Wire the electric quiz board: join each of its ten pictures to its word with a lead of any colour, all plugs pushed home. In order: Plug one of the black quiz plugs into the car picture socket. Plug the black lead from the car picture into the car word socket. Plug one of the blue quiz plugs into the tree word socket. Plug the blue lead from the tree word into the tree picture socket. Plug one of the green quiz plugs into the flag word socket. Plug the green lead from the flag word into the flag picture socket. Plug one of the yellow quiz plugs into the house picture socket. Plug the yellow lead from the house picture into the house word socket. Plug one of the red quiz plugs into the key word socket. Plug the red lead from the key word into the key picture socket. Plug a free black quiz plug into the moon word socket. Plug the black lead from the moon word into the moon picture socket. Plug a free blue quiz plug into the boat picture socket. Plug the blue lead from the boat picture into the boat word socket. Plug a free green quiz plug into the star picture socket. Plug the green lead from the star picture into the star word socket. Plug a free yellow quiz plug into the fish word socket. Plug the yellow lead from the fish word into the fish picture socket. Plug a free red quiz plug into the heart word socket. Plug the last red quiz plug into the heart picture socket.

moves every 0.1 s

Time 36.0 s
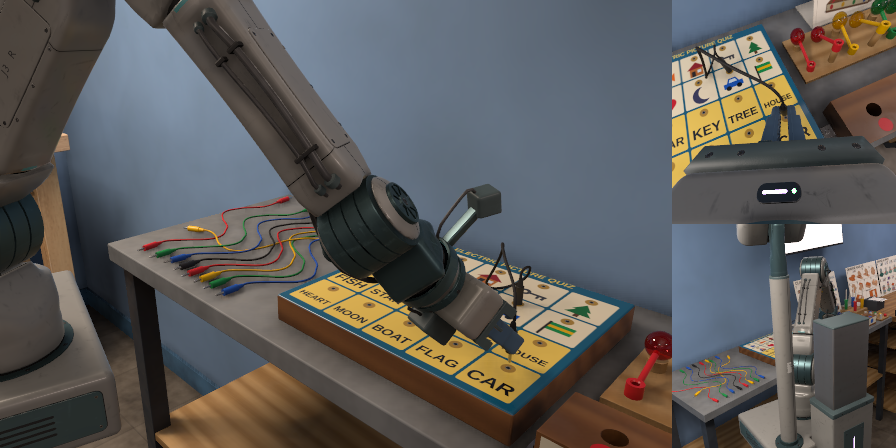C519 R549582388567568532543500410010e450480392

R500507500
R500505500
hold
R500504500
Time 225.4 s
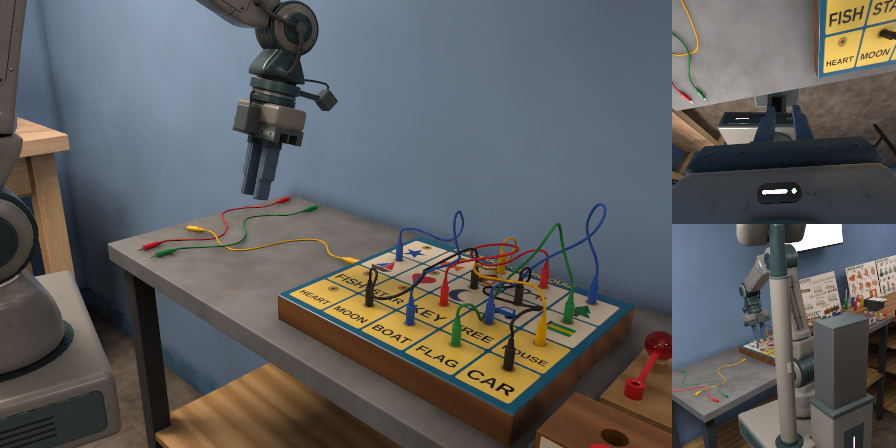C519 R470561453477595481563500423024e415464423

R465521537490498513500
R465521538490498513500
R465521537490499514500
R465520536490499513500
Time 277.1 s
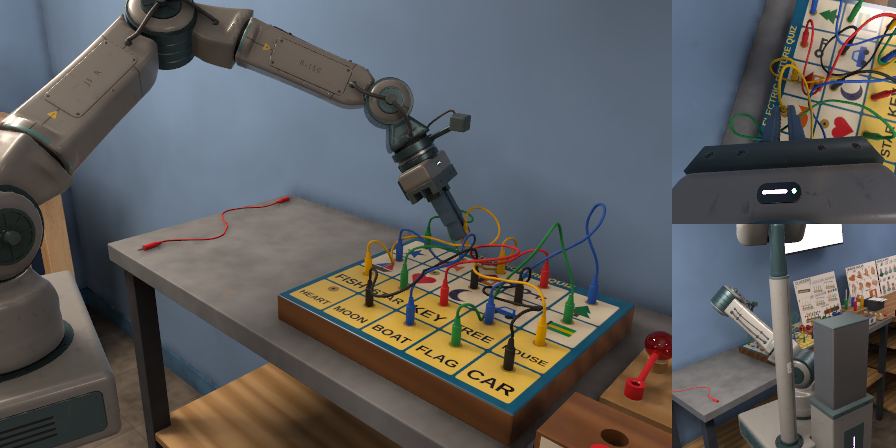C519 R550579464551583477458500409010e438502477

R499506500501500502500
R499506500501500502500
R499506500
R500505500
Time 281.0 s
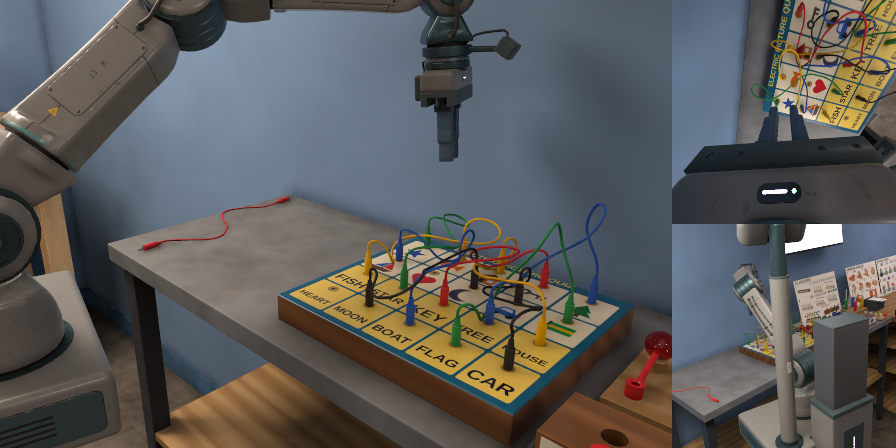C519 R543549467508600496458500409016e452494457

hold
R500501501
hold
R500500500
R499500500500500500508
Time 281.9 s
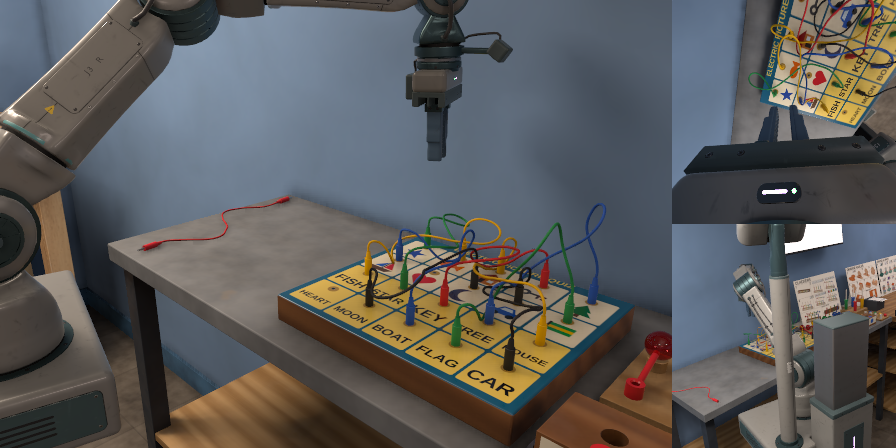C519 R537550468503600499463500407016e449492457

R453506514504487510500
R451507515504486511500
R451510515503486512500
R451513515502486512500
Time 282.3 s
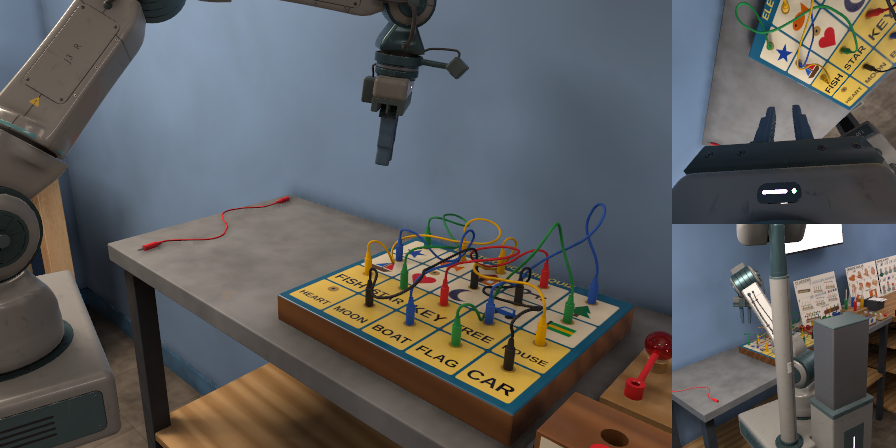C519 R517553474487599503482501402024e439485457

R451514515501486512500
R452514514501485512500
R453515514500485512500
R453516515500486512500
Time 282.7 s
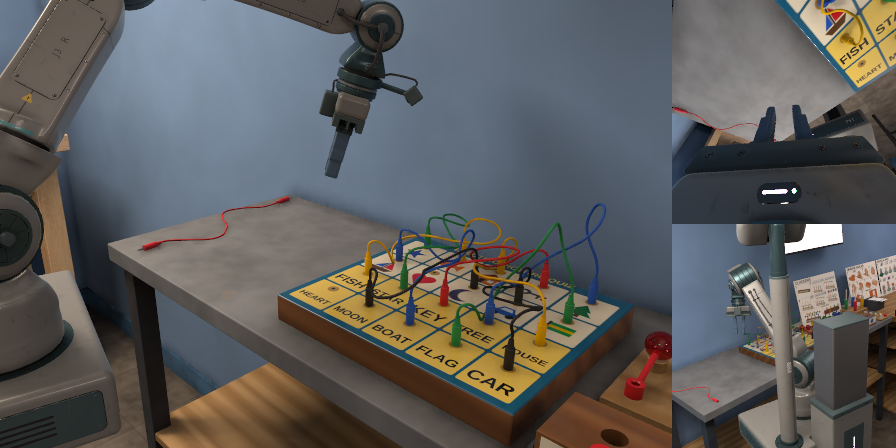C519 R496559480470595499504500400024e432481457

R452515515499486512500e487500509
R452515514498486512500
R453516515498486512500
R453515515498486512500
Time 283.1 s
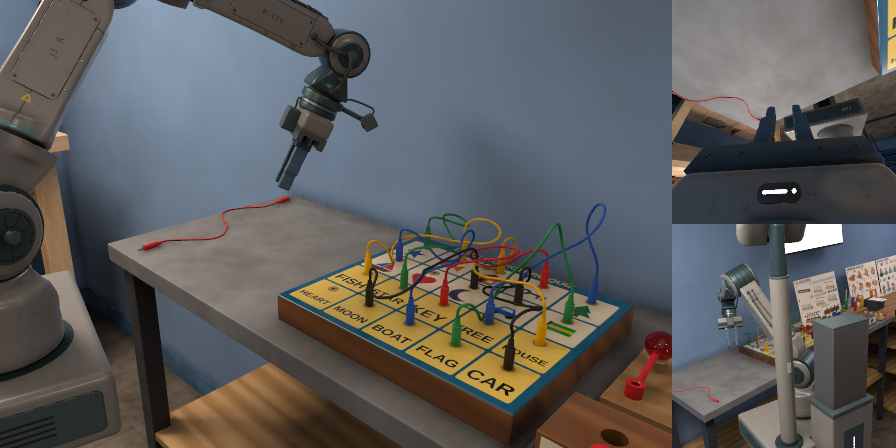C519 R476566485455589489524500403024e426481461

R453515514497486511500
R453515515496486511500
R454515515495486511500
R454516515495486511500
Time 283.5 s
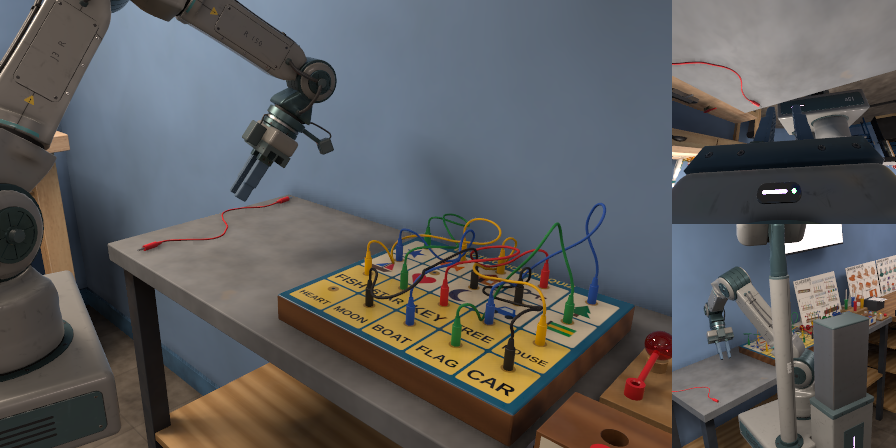C519 R456573491446580474543500410024e422483466

R453516515495486511500e487512521
R454515515494486510500
R455516515493486510500
R458516515493486509500
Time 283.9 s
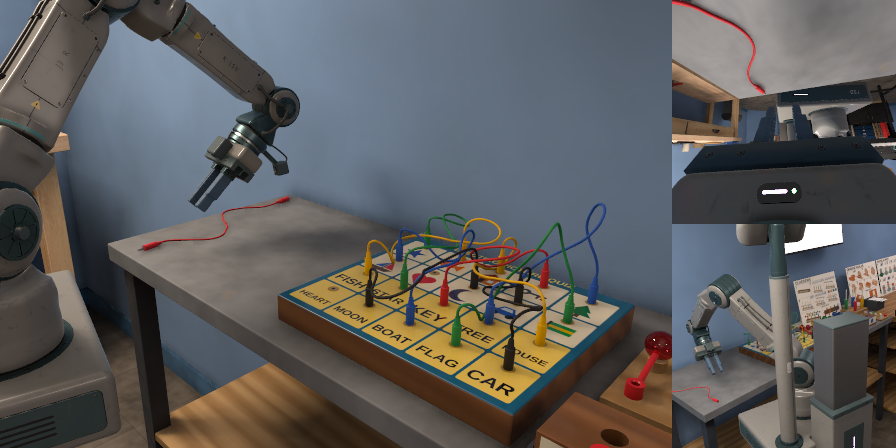C519 R436580497442568455561500421024e416489475

R463517513494488508500
R469516510495490507500
R478513507497494505500
R486508505498497502500
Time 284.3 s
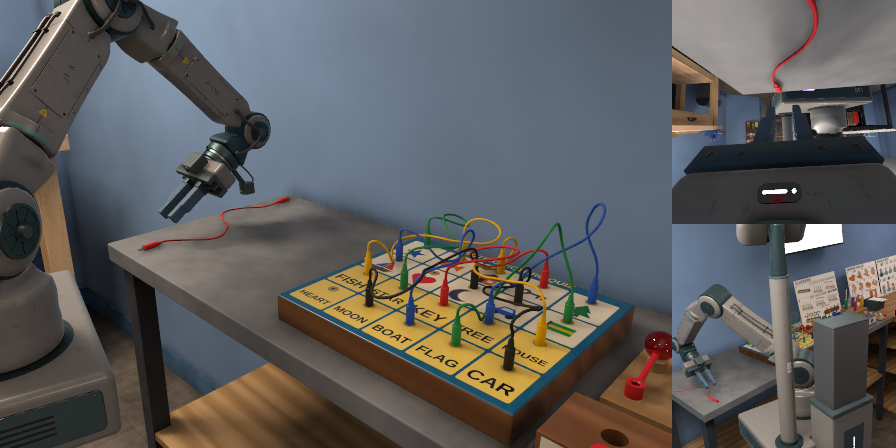C519 R422586501444558441572500431024e412496482

R494504502
R498501500
hold
hold
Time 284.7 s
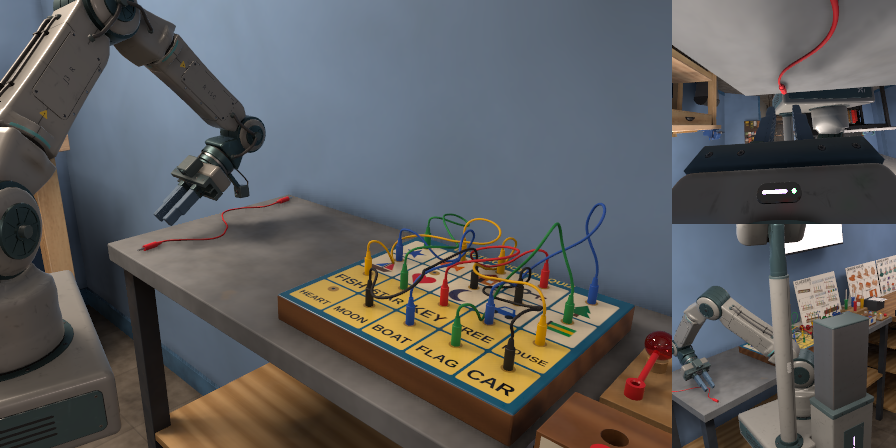C519 R421587502444557440573500431024e412497483

R498504497500499500500
R494508494500497500500
R490513491500495500500
R488517489500494500500
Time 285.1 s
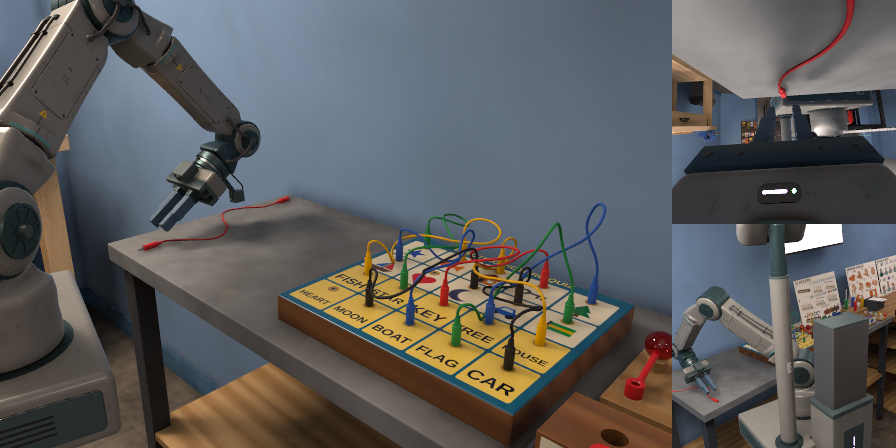C519 R418590499446557438575500434024e410497484

R491518491500495500500
R495515495500496500500e494507506
R498511498e496506505
R499507500e498504504
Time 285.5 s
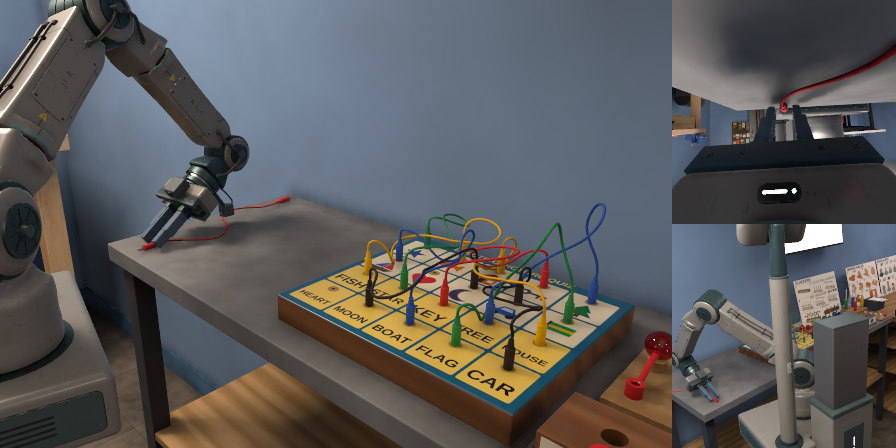C519 R416597497450557435579500439024e408500486

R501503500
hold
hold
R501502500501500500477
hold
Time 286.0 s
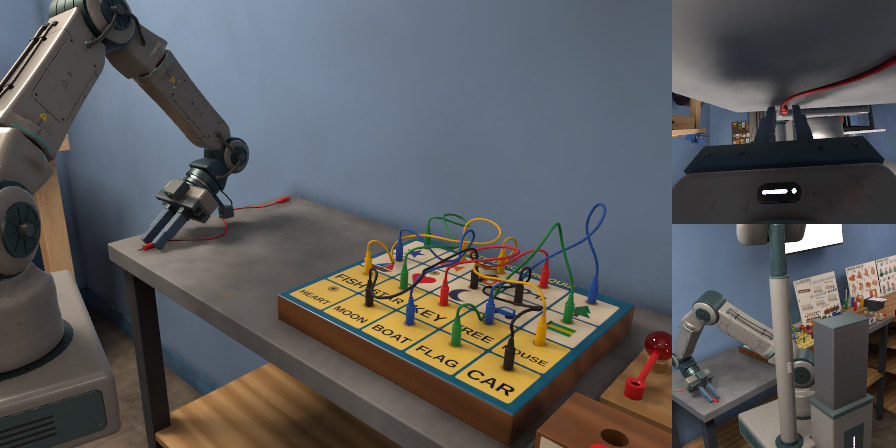C519 R416597496450557435579499439010e408500486

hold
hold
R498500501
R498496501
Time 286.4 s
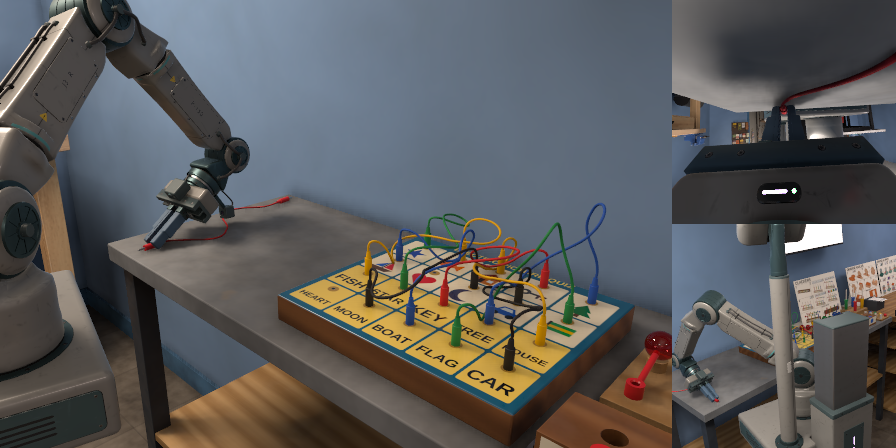C519 R416597496450557435579500439010e408500486

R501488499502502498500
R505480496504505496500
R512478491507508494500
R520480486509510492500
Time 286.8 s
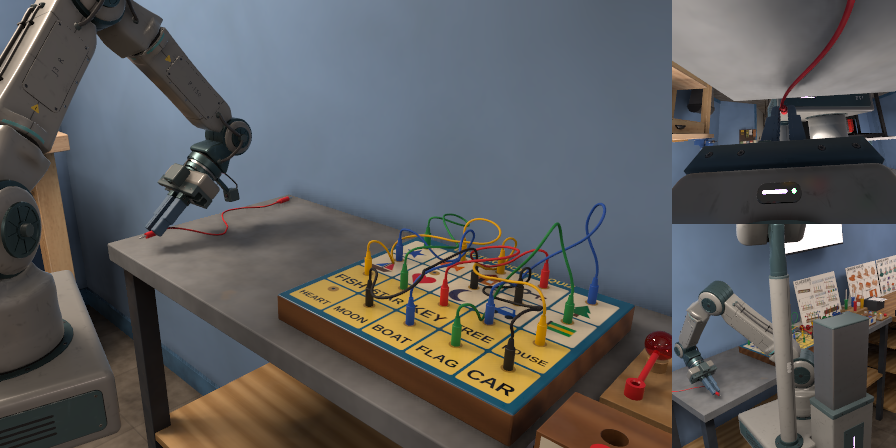C519 R419589494449565444574500432011e408492480

R527482481509511491500
R530483477509512490500
R532485476509513489500
R533485475508512488500e499476465
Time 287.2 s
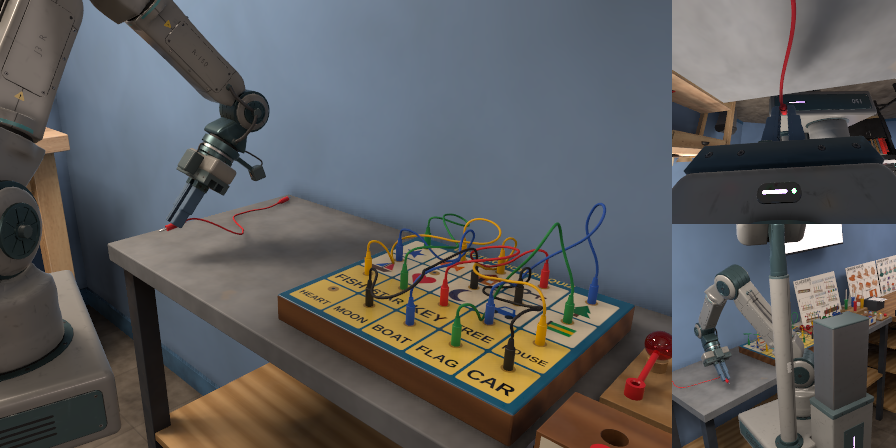C519 R432583485451579464560500420010e410479465

R533485475508512488500e497479466
R531486476507512487500
R531486475506513487500
R531486475506512487500
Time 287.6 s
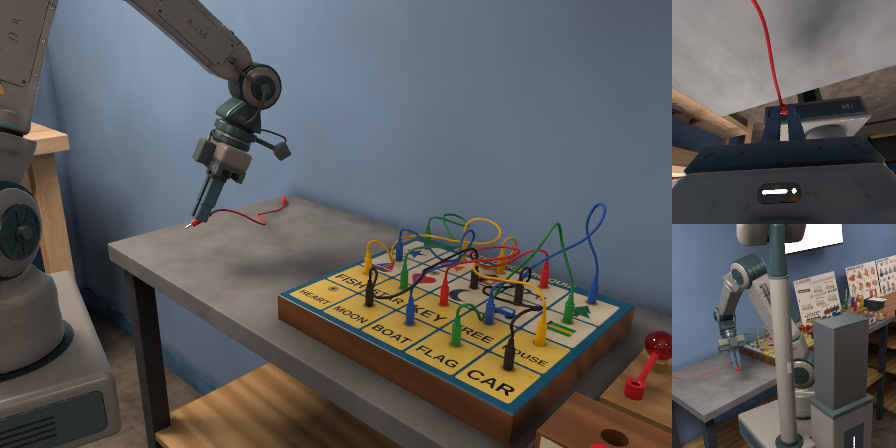C519 R446576475461590481544500410010e410471450

R531486476506512487500
R531486476505512486500
R531486476504513486500
R530486476503512486500
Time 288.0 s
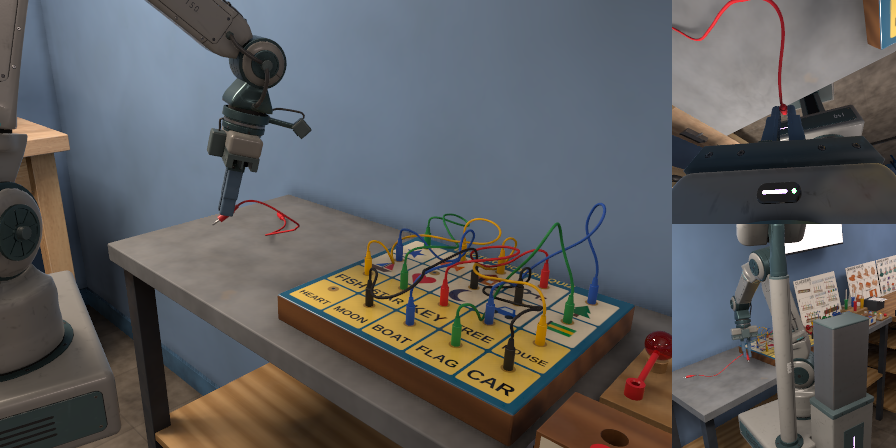C519 R460570465478597494528500404010e408465435

R530486476503512486500
R530486477502512485500
R529487477502513485500
R529489477501513485500
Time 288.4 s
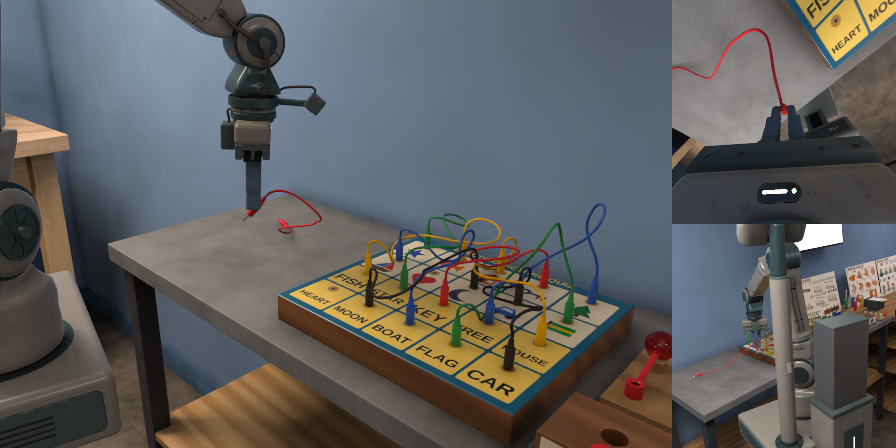C519 R472565456498600500510500400010e406462421

R530492477500512485500
R531495478499512485500
R531497478499512486500
R531498478499512486500
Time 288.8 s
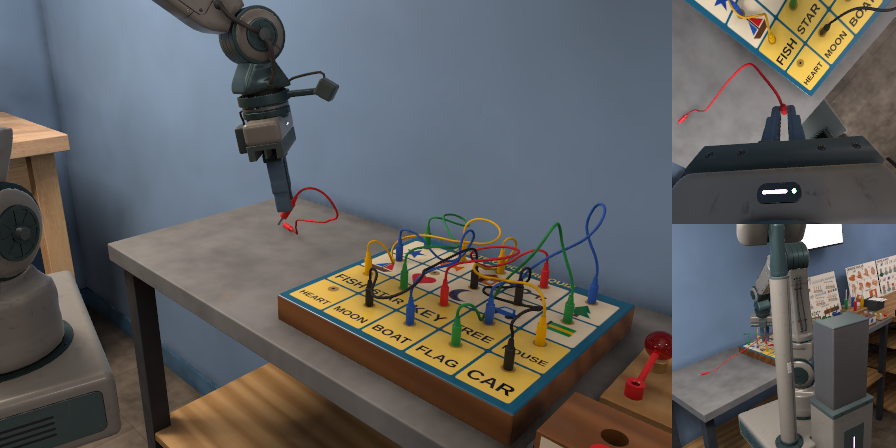C519 R486563446519598498492500400010e405462414

R530500479498513485500
R529503481497513485500
R526509483496512485500
R522516486496512486500e505503528
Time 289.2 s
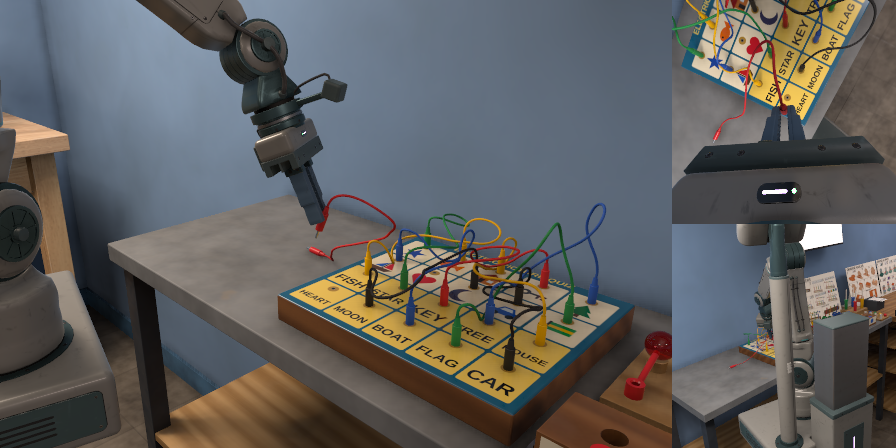C519 R497565439538592490474500404010e406462417

R515520490495512487500
R508523495495512488500
R504523497495510490500
R501521499497506493500
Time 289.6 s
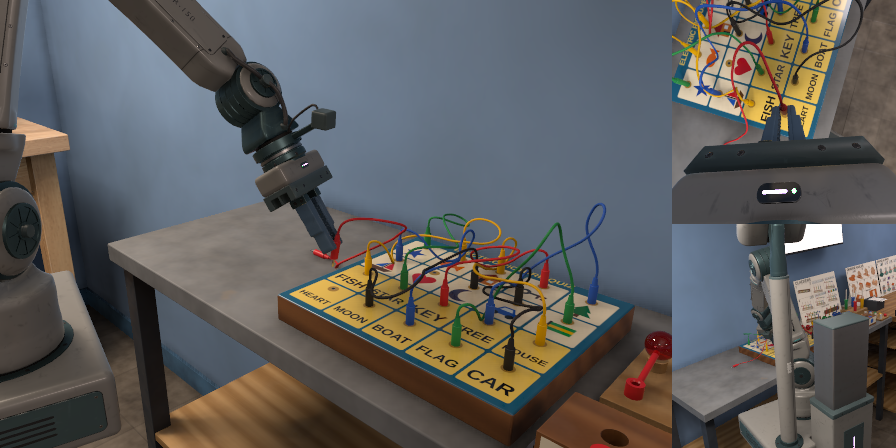C519 R501574436550584477459500409010e407465435

R499517500498503496500
R499512500
R500507500500500500500
hold
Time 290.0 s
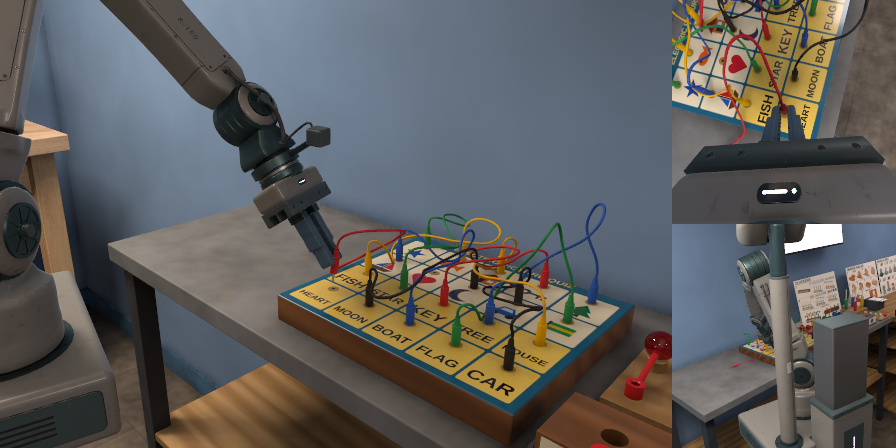C519 R501578436551582476458500409010e408468445

hold
hold
R499504501498500497500
R499506501497500494500
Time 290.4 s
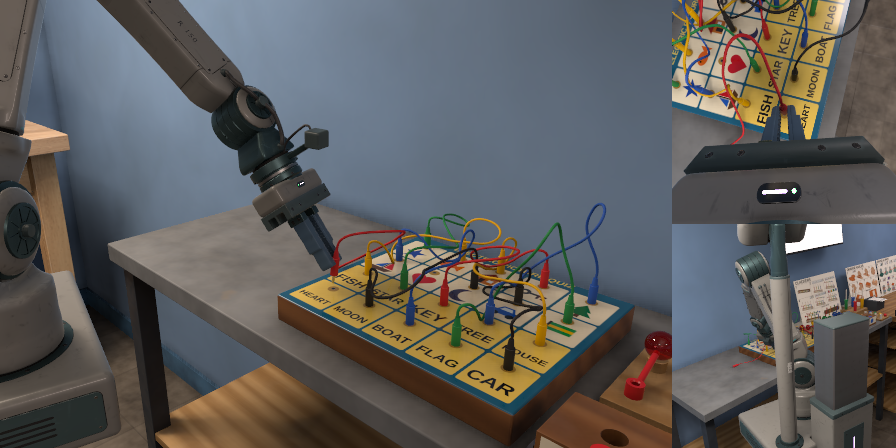C519 R501579436554581475458500409010e407469447

R498507501496500493500
R499507500497500494500
R500507500
R500505500
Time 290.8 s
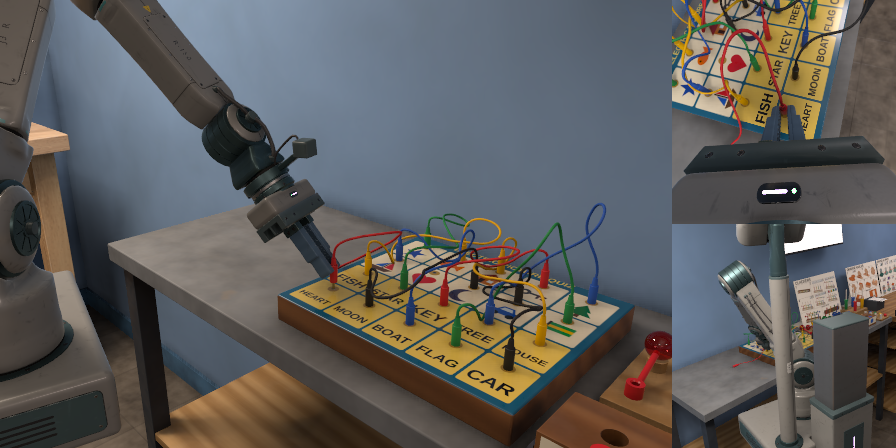C519 R500582437559576472458500409010e404476460

R499503500500500500500
hold
hold
R500505500
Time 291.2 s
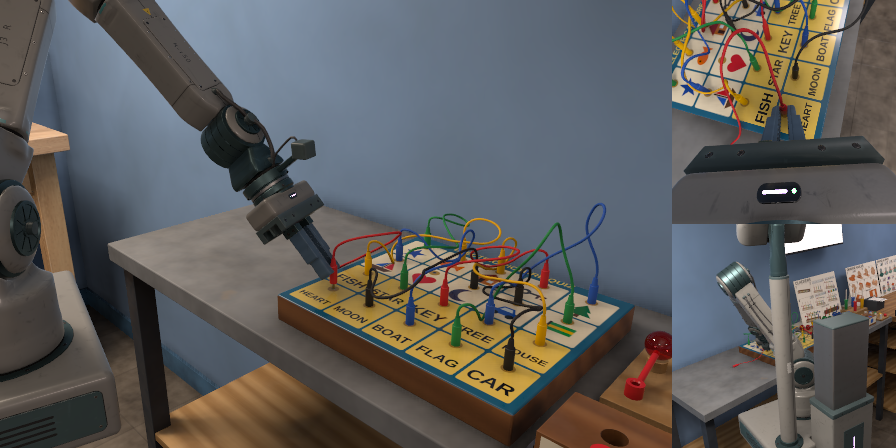C519 R500582437560575472458500409010e403477462

R500508500
R500510500
R500510500
R500509500
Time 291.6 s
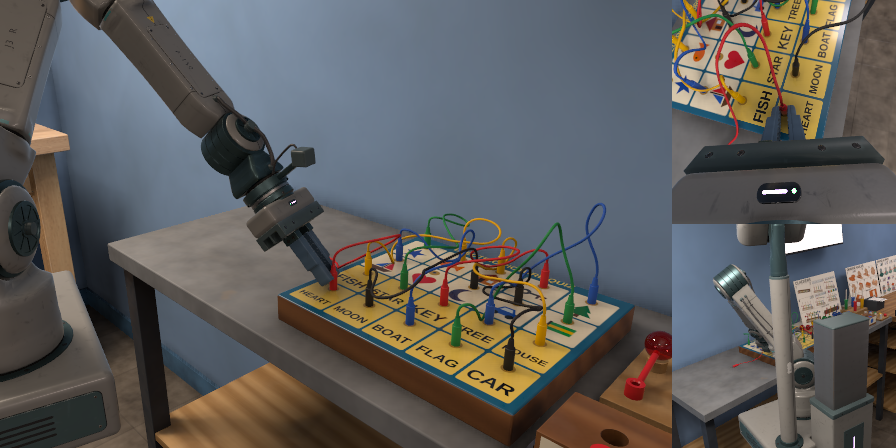C519 R500585437560575472458500409010e404479465

R500504500
R500502500
R500500500
R500499500
